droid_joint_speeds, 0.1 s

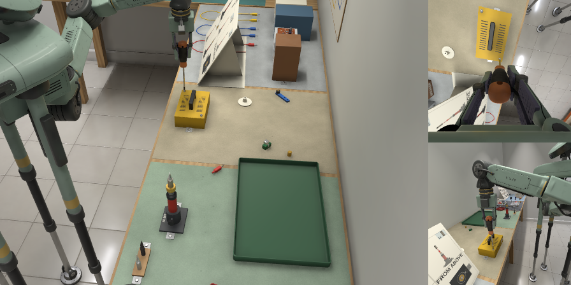R joints -41 110 69 97 67 108 73, 681 -94 220, 0 0 -100, -70 72 0, 30. Torso joints 611. Base. Camera -290 -1069 1038, 56 48 -67, 65 -76 0

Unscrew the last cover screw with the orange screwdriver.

[-0.03, 0.09, 0.06, -0.03, -0.10, -0.07, 2.27, 1.00, -0.007, 0.000, 0.000, 0.00]
